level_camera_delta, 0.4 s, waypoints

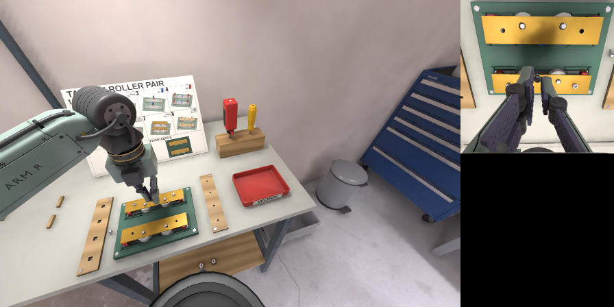R -208 386 261, 0 100 0, -95 0 -31, 8. Base. Head -18 43. Camera 486, 0 68 74, 100 0 0

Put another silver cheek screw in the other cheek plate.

R457507437499500500492 B500500500
